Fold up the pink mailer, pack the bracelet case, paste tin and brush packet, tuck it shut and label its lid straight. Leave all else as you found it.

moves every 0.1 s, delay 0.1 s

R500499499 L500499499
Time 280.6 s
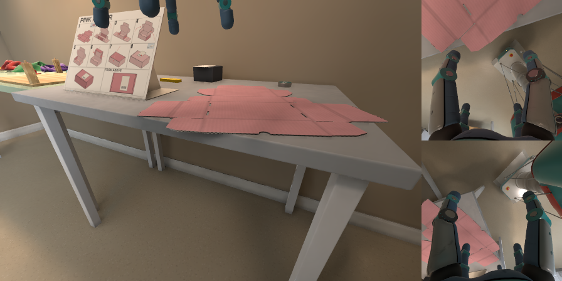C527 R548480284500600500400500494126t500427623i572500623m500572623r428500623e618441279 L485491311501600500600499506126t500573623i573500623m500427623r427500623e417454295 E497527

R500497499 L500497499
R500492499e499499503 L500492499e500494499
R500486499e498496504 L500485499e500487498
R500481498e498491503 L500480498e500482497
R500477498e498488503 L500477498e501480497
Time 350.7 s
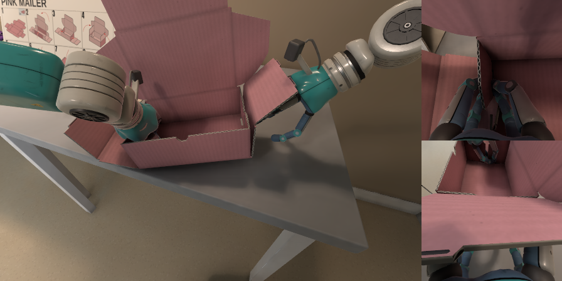C544 R526554326434573515556535575078t500457622i547500623m500548623r452500623e611476284 L461570332501582557569458559000t500505622i511500624m500492623r493500623e393503285 E502544

R476506499501502490500i501500500m500498500r502500500 Li477500485
R479506500502501488500t500497502i501500501m500496500r504500500e451463526 L508511496i476500485r521500486
R483505500503501488500t500498502i499500501m500494500r506500500e460475519
R485505500503501488500t500503501i493500500m500488499r512500499e473492512
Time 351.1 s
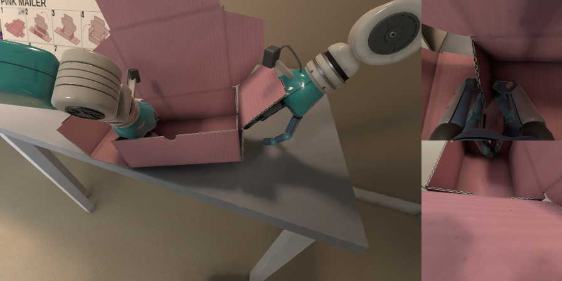C544 R523557324444580519562526574069t500464621i536500622m500546623r454500623e598463291 L460570332502583556570458558000t500505622i512500624m500492622r492500623e393503285 E502544

R486505500503500488500t500504500i492500499m500484498r516500498
R487507499504500487500t500504500i494500499
R486511498504501483500t500502500i499500499m500494499r507500499
R485512497504502481500t500496501i510500502m500502501r498500501
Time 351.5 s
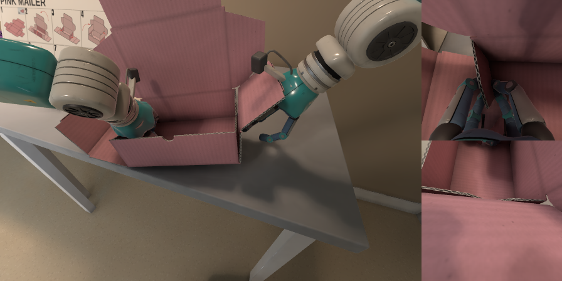C544 R523557324452585524566517573049t500469622i525500621m500532622r468500621e598464292 L460569332502583556570459558000t500505623i511500624m500493622r492500623e392503285 E502544

R483513496504502479500i515500503r496500502
R497499502500500500500t500498501i516500503m500502501r498500501 L497501502500500500500
R498497503499500503500i515500502m500500501r500500501 L500501501
Ri510500501
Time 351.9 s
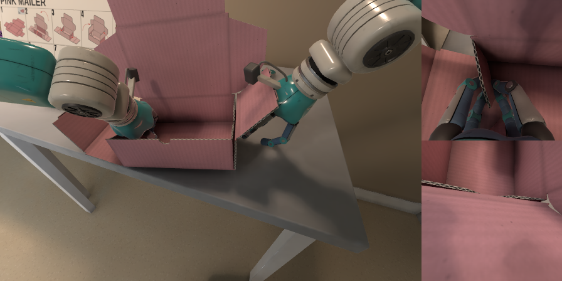C544 R525558324452584525567517572055t500466623i533500624m500534623r466500623e601466290 L460569332503583555570459558000t500506623i510500623m500493622r492500623e392502285 E502544

Ri506500500 Lt500486491i479500487
R499498500501500496500
Ri504500500
R502499499500501499500t500498500i505500500m500502500r498500500
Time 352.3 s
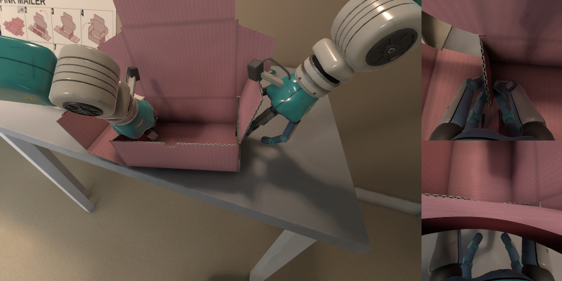C544 R524558324457587525568513572054t500466623i537500624m500533623r467500623e598465291 L460569332502583556570459558000t500506623i510500623m500493622r492500623e393502285 E502544

R506499497498503501500i504500500
R509499495497504503500t500497500i505500500m500503500r497500500
R508499495498504504500 L501504498
R506496496498503504500t500495500i506500499m500505500r495500500 L501506498
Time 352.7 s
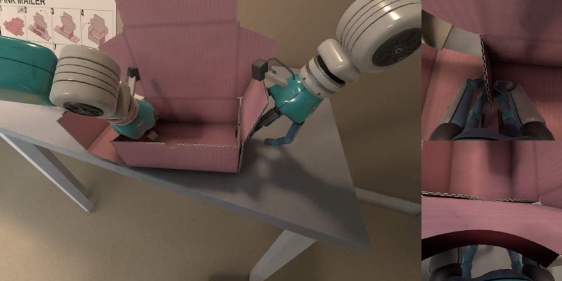C544 R526559322456586525571516569058t500464623i540500623m500536623r465500623e602466289 L460569332502583556571459558000t500506623i510500623m500493622r492500623e393502285 E502544

R504492495498502506500t500496500 L500508498
R502488496499502507500t500493500i508500499m500507500r493500500 L500508498
R501487497500501507500i507500499
R500485498500500507500t500494500i509500500m500507500r493500500
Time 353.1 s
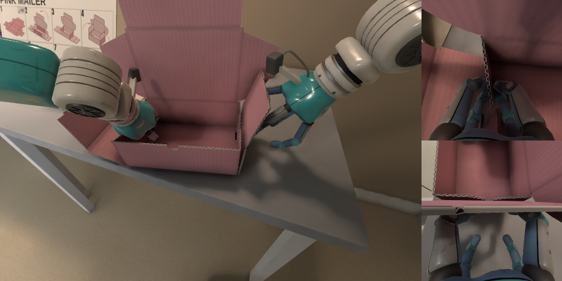C544 R527555320449583525571524566069t500458623i545500623m500541623r459500623e608466286 L460570333501583556571460558000t500506623i510500623m500493622r492500623e393502285 E502544

R499485498500500506500
R496485498500499505500t500495500i508500500m500506500r494500500 Li480500487m499520486
R495486500500499505500t500495501m500504500r496500500 Lm499520486
R495489500t500495501i503500500 Lm499520486
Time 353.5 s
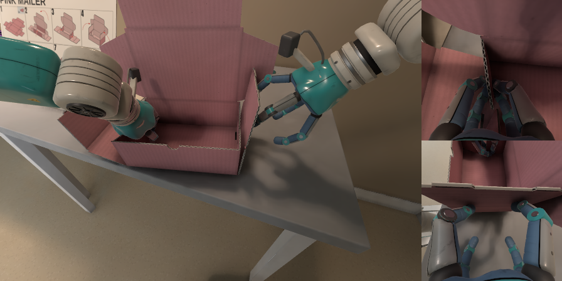C544 R527549320442578524568530566079t500454623i552500623m500547623r453500623e610463285 L460570333501583556571460558000t500506623i510500623m500493622r492500623e393502285 E502544

R497494500500500502500t500495500i497500500 Lm499520486
Ri495500501 Lm499520486
Li480500488m499520486
Lm498520486r522500485
